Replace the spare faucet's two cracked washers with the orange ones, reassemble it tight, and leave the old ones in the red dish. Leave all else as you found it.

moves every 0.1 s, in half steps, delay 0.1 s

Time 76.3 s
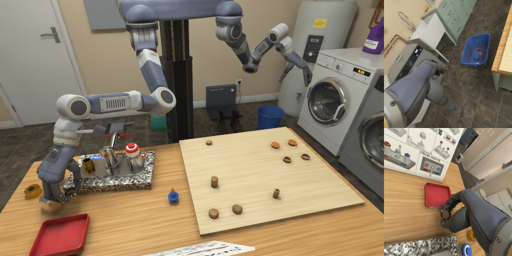C533 R410617340500600501459501409027t515525624i524567625m506567625r490540558l479540553e464585423 L617594487500600500411500546096t515512623i521394624m504394625r487393622l472396602e583592560

R511516411498524500500r499501499
R506520435498516500500
R504522462498510500500r500501499l500501499
R501514485
hold
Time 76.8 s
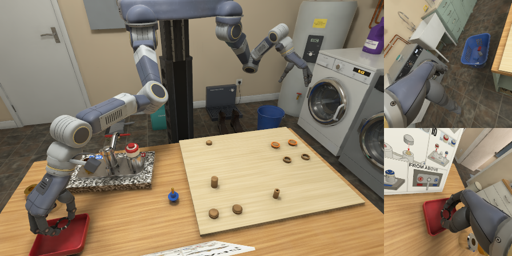C533 R412622325501600501447501415027t515525624i524567625m506567625r490541556l478541551e459578417 L617594487500600500411500546096t515512623i521394624m504394625r487393622l472396602e583592560

R500498502r500502499l500501499
hold
hold
hold
R499512504
R499524506
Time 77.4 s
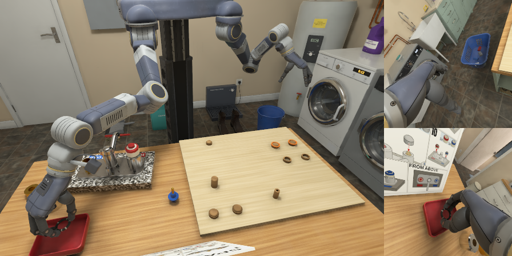C533 R412622325500600500447500415027t515525624i524567625m506567625r490543556l478542550e459579418 L617594487500600500411500546096t515512623i521394624m504394625r487393622l472396602e583592560

R499532506
R499534504
R498530502
R498522502
R498512502
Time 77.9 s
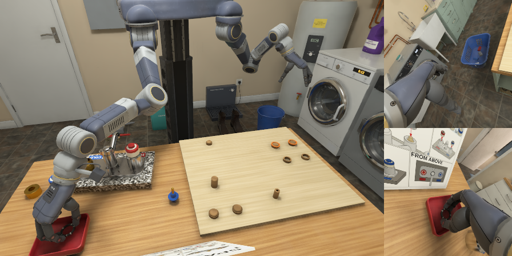C533 R412630326500600500447500415027t515525624i524567625m506567625r490543556l478542550e457582419 L617594487500600500411500546096t515512623i521394624m504394625r487393622l472396602e583592560

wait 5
R500498502
hold
hold
hold
Rt500507498i500497499m500497499
Rt501500500i500499500m500499500
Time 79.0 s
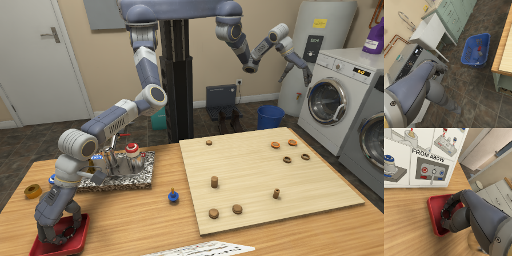C533 R412631326500600500447500415027t515525624i524567625m506567625r490543556l478542550e457582419 L617594487500600500411500546096t515512623i521394624m504394625r487393622l472396602e583592560

Rt500499500i500502500m500502500
Rt500498500i500503500m500503500
Rt500497500i500504500m500504500
R498494502t500493500i500508500m500508500r500499502l500499501
R500474502500498500500t500493500i500508500m500508500r500496504l501498505
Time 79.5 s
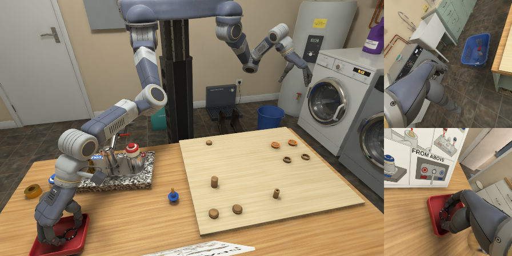C533 R412631326500600500447500415037t515520624i524573625m506573625r490543556l478542551e457582419 L617594487500600500411500546096t515512623i521394624m504394625r487393622l472396602e583592560

R507454505r500499505l500499504
R529442518500496500500i499502500r500499503l500500504e538494506
R556442533500494500500r499501504l501499504
R579456542500492500500
R590474547500490500500r500501503l501499503
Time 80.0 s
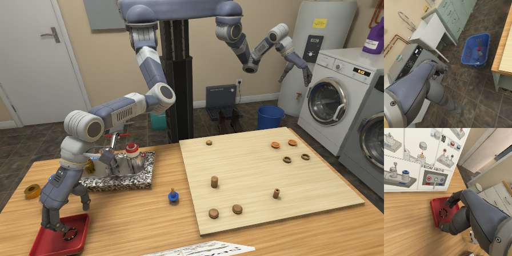C533 R423618331500600499451500413048t515515624i523578625m506578625r490541563l479539558e468583423 L617594487500600500411500546096t515512623i521394624m504394625r487393622l472396602e583592560

R595486550502488500500r500500502
R596494552502488500500e553526554
R596496552502488500500r500499501e549524557
R596498552502488500500r500499501e541524556
R595496550502486500500e533522558
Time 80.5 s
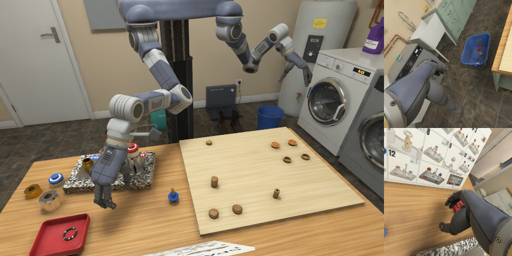C533 R450616345500600500461500408048t515515624i523578625m506578625r490540565l479539559e482591439 L617594487500600500411500546096t515512623i521394624m504394625r487393622l472396602e583592560

R595496549500486500500e529520557
R593496549500486500500
R593498551502484500500
R593496551502484498500
R593496551502484498500
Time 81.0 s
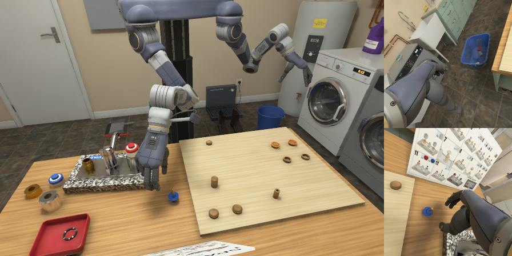C533 R476615358500600499474499403048t515515624i523578625m506578625r490540566l479539559e488596454 L617594487500600500411500546096t515512623i521394624m504394625r487393622l472396602e583592560

R593496549502484500500e516506546
R593496549502484500500e518502543
R593496549500484500500
R593496549500484500500
R593496549502484500500
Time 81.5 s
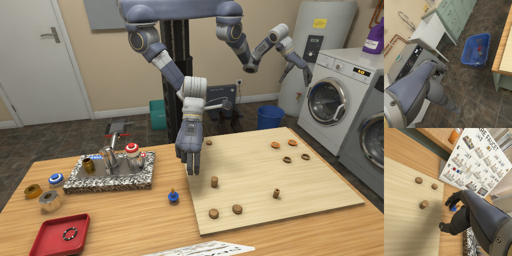C533 R502614372499600499489499401048t515515624i523578625m506578625r490540566l479539559e491598466 L617594487500600500411500546096t515512623i521394624m504394625r487393622l472396602e583592560

R593496549502484498500
R593494549500486498500
R593494551500486500500e519490529
R593496551500484500500e522486526
R593496549500484500500
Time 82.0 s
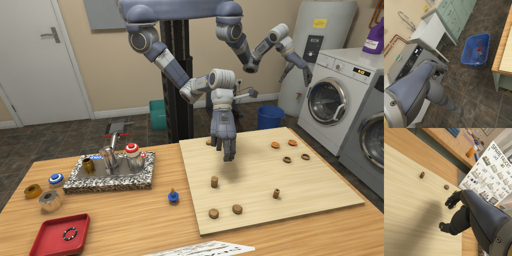C533 R528613385500600500503500400048t515515624i523578625m506578625r490540566l479539559e495596474 L617594487500600500411500546096t515512623i521394624m504394625r487393622l472396602e583592560

R593494549500486500500
R593494549502486498500
R593496549502488498500
R593496549500488500500
R593498551500488500500
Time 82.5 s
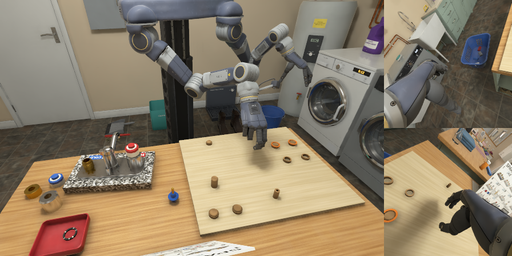C533 R555612398499600500516500401048t515515624i523578625m506578625r490540566l479539559e501591477 L617594487500600500411500546096t515512623i521394624m504394625r487393622l472396602e583592560

R591504549500490498500e527468510
R586516546500490498500
R579528544500492498500
R552536529500494498500
R523536513
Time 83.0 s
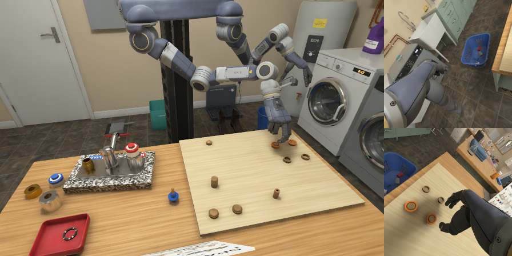C533 R577618410500600500524500403048t515515624i523578625m506578625r490540566l479539559e506584478 L617594488500600500411500546096t515512623i521394624m504394625r487393622l472396602e583592560

R505524505
hold
hold
R498498500
R498498502
R498498511500498500500
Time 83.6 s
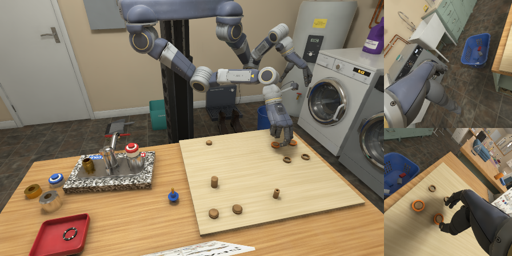C533 R578621411500600500524500403048t515515624i523578625m506578625r490540566l479539559e506585478 L617594488500600500411500546096t515512623i521394624m504394625r487393622l472396602e583592560

R498498521
hold
R495498507
hold
hold
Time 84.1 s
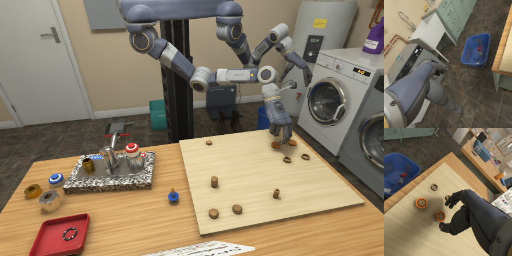C533 R578621413500600500525500403048t515515624i523578625m506578625r490540566l479539559e505586480 L617594487500600500411500546096t515512623i521394624m504394625r487393622l472396602e583592560

hold
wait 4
R496518499t500505500i500495500m500495500
R496536499
R498538500t500505500i500496500m500495500
R498528500t500504500i500496500m500495500
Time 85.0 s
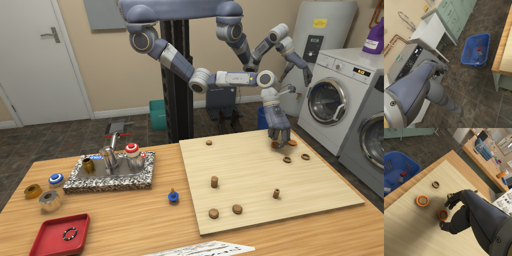C533 R578627413500600500525500403039t515520624i523573625m506573625r490540566l479539559e504588479 L617594487500600500411500546096t515512623i521394624m504394625r487393622l472396602e583592560

R498514500t500504500i500496500m500495500
R496504501t500504500i500496500m500495500
Rt500504500i500496500m500495500
Rt499500500i500496500m500499500
Rt499501500i500501500m500499500
